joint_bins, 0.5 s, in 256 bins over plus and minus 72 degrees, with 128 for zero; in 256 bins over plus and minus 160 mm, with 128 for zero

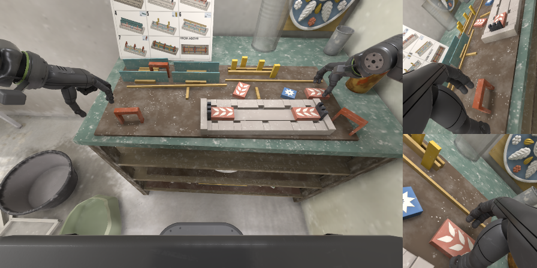R joints 112 68 -123 88 82 -44 27, 586 -419 789, 0 0 -100, 100 -4 0, 56, tips 13 5 105, 20 74 105, 5 73 106, -8 34 55, -18 33 50. L joints 136 84 -123 128 103 -60 -2, 412 259 880, 0 0 -100, -71 70 0, 56, tips 13 -5 105, 20 -73 105, 5 -73 105, -8 -34 56, -18 -33 50. Torso joints 526. Base. Head 0 56. Camera 124 0 1184, 56 0 -83, 0 -100 0

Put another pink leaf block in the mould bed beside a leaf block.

123 128 127 128 124 134 131 176 128 128 128 128 128 128 128 128 128 128 128 128 128 128 128 128 128 128 128 128 128 128 176 128 128 128 128 128 128 128 128 128 128 128 128 128 128 128 128 128 128 128 128 128
